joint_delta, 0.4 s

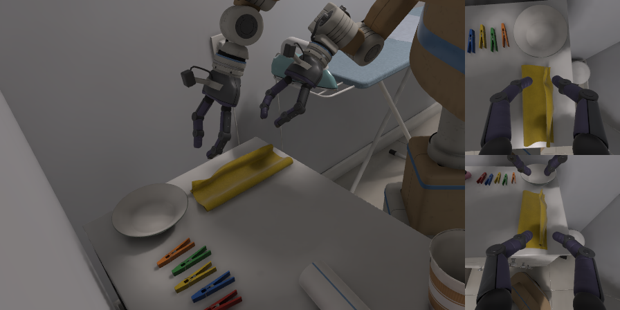R joints 36 -4 -47 104 -47 -72 154, 428 98 1043, 60 53 -60, 66 -75 -1, 33, tips 0 -25 146, 0 25 147. L joints 111 1 -126 69 -74 4 -71, 550 228 1056, 36 34 -87, 69 -72 1, 32, tips 0 24 146, 0 -25 147. Torso joints 581. Camera 342 819 1452, 21 -80 -56, -98 -16 -13

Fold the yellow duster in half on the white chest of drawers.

R526521420429646583424491t500505501i500495500 L449482474452527490488490t500495501i500505500
